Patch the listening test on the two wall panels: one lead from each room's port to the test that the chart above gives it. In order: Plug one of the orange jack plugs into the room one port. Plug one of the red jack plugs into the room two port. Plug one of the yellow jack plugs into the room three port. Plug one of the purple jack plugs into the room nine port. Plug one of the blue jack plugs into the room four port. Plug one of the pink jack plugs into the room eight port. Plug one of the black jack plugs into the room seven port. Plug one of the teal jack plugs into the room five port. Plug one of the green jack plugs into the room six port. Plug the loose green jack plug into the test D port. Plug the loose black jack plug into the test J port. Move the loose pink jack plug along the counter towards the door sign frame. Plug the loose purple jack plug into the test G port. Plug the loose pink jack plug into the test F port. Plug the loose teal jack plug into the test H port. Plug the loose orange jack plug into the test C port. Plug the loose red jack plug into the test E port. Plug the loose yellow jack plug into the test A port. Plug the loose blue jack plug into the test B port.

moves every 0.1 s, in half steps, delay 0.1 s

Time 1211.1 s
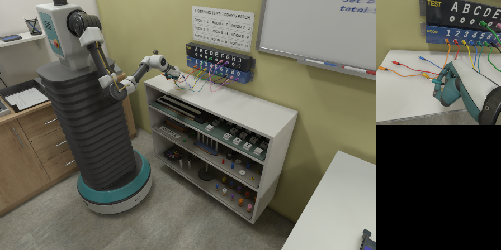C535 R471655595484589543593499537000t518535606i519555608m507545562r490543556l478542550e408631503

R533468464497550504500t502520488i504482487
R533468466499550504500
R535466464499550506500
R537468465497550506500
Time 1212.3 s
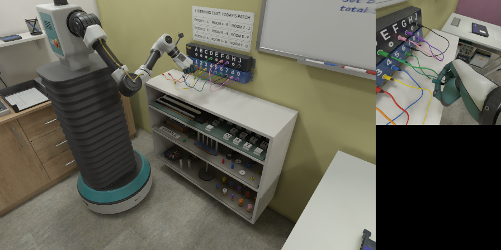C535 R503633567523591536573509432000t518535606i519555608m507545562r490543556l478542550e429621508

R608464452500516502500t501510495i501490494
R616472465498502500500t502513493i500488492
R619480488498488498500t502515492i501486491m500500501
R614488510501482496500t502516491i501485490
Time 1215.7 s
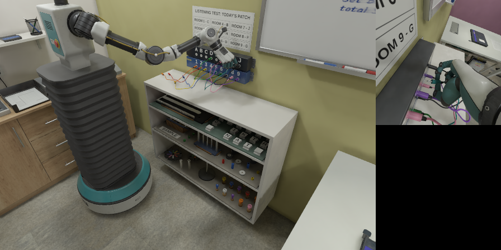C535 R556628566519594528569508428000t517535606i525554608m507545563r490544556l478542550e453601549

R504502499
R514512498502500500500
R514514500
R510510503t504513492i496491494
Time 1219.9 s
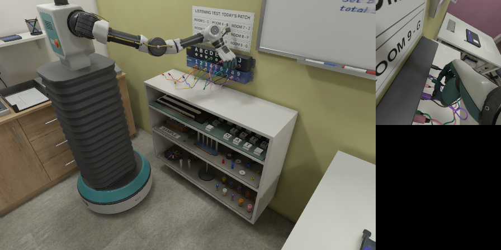C535 R556629566511597520566508425001t518534607i518555609m507545563r489543556l478542551e455592558

hold
R496494499500496500500
R496494501500490498500
R496494501502486498500
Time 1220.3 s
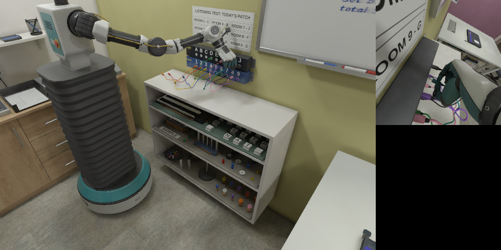C535 R557629566510597520567508427001t518534607i518555609m507545563r489543556l478542551e456592558

R496494501502484498500
R496494499502488498500
R496496499502492498500
R496496499500494500500
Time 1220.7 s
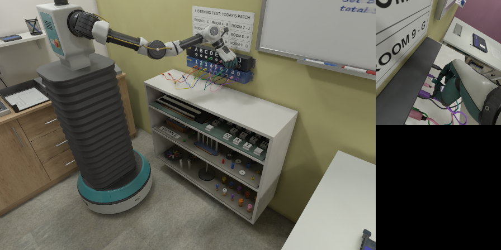C535 R556629566509597523574508434001t518534607i518555609m507545563r489543556l478542551e455595554

R496496499500496500500
hold
hold
R500494502
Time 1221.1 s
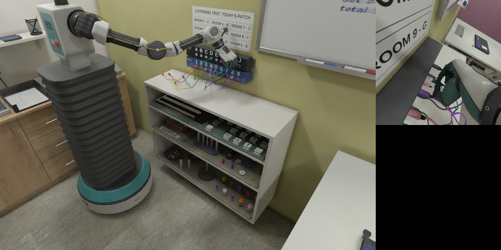C535 R557629567509597523576509435001t518534607i518555609m507545563r489543556l478542551e455596554

R501494504
R501494506
R501494506
R501496504
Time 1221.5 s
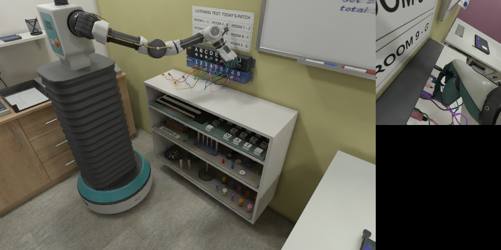C535 R558629567509597523576509435001t518534607i518555609m507545563r489543556l478542551e455594555

R499496504
Rt500507497
Rt501508496i502493496
Rt501509496i502492495
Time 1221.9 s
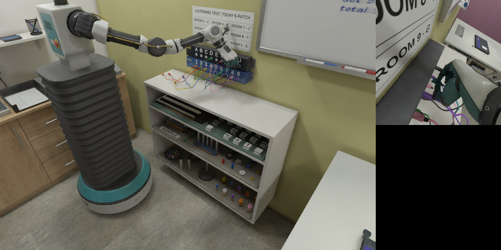C535 R558628568509597523576509435001t517534607i519555609m507545563r489543556l478542551e456592556

Rt501510495i502491495
Rt501511494i501491494r500500499
Rt501512494i501490494m500500499
R496498499
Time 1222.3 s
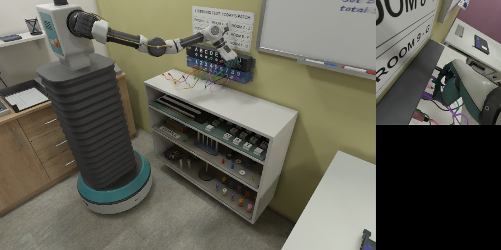C535 R558628568509597523576508435001t517535606i518555609m507545563r490543556l478542551e456592556

R492498497
R492500497500500500500
Rt501508496i502492495
Rt501506498i501494497
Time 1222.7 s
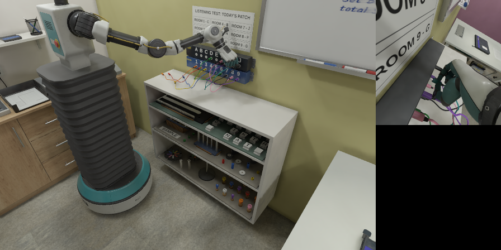C535 R558629568509597523576508435000t517535607i519555609m507545562r490543556l478542551e455594556

R498498502t501506497
R499498504
R499496504m500500501
Rt501508496i502493496
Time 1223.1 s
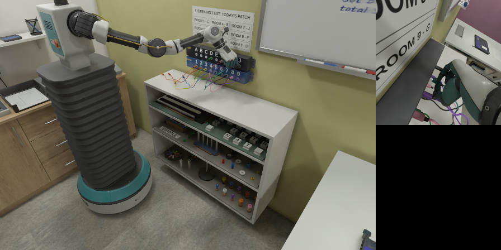C535 R558629568509597523576508435001t517534607i518555609m507545562r490543556l478542551e456593556

Rt501509496i502492495
Rt501510495i502491495
Rt500511494i501490494
Rt500512494m500500499
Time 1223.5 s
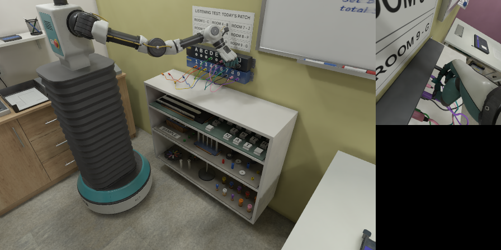C535 R558629568509597523575508435001t518534607i519555609m507545563r490543556l478542551e456593556

R496498499t501512494
R492496497
R491496495493502495500
R489494494485504490500t501510495i502491494
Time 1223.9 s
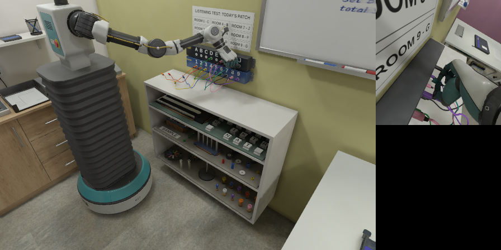C535 R558629568510597522575507435001t517535607i518555609m507545562r490543556l478542551e455594556

R490492497489504492500t501509496i502492495
Rt500506497i501494496
hold
Rt501506497m500500501
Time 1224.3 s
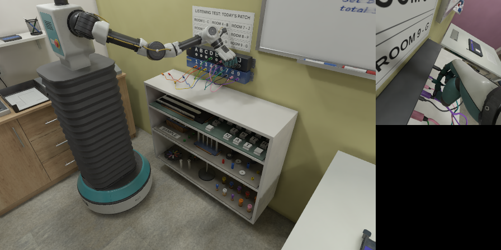C535 R557628567514598516574500433001t517535607i518555609m507545562r490543556l478542551e454597556

hold
Rr500500501
R496494499500500498500
R496494501497502495500
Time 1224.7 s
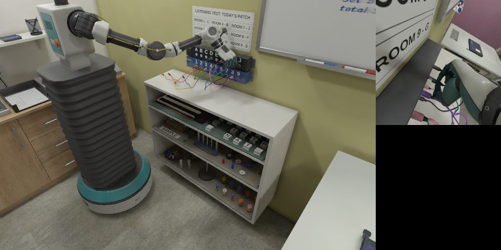C535 R557628567514598516574500433001t517535607i518555609m507545563r490543556l478542551e454597556

R497496504495502495500
R499496506496502497500
R501496506
R499496506
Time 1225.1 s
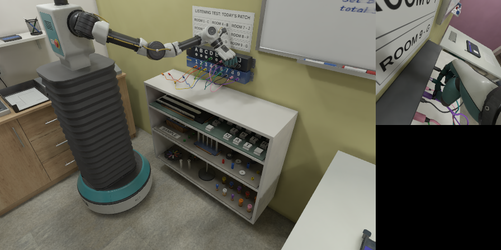C535 R558628567517598514573497432001t517535606i518555609m507545563r490543557l478542551e454597557

R499498504
Rt501507497i502493496
Ri502492495r500500499
Rt501509496i502491495
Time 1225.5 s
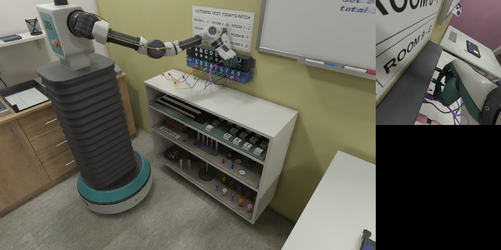C535 R558628568517598513573497432001t517535606i519556609m507545563r490543557l478542551e454595558

Ri501490494
Rt501511494i501489493
R494496499m500500499
R490496497500500500500t502511495
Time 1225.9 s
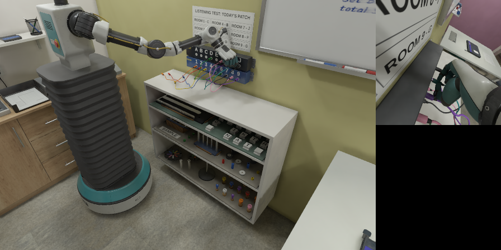C535 R558628568517598513573497432000t516535606i519556609m507545563r490543556l478542551e454595558

R493494495501500506500
R493494495502500512500
R494494497t501509495i501490494
Rt501506497i501493496
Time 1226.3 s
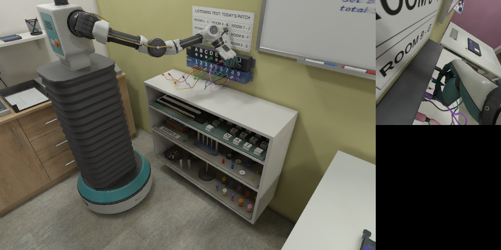C535 R557628567511598515573502432000t517535607i519556609m507545562r490543556l478542551e455593558

R498494502500500500500t501505498i501494497
R499494504m500500501
R499496504
R499496504
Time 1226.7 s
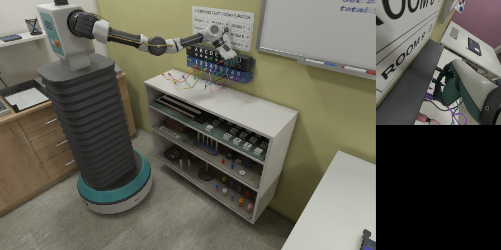C535 R558628568511598515573502432001t517535607i518556609m507545563r490543556l478542551e455592559

hold
Rt501507497i501492496
Rt502508496i502491495
Rt502509496
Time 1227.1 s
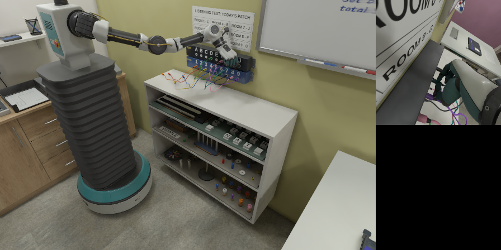C535 R558628568511598515573502432001t516535607i518556609m507545563r490543556l478542551e456590560

Rt502510495i502489494
R495494503502500498500t502511495i502488493
R495494503505500497500
R498494502505500495500m500500499
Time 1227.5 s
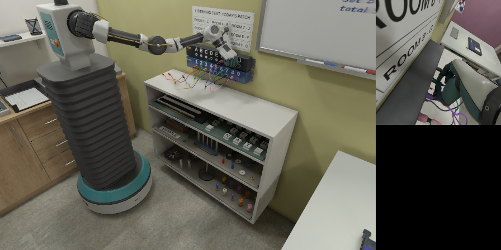C535 R558628568511598516573503432000t516535607i519555609m507545563r490543556l478542551e455591560

R497494504505500495500i502489493
R497494504505500495500
R497496506507500495500
hold
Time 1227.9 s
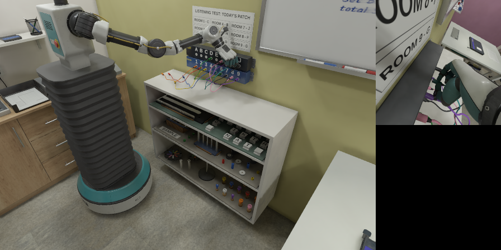C535 R558628568515597519573502432000t516535607i519556609m507545562r490543556l478542551e455594558

R499494504
R499494504500500498500
hold
hold
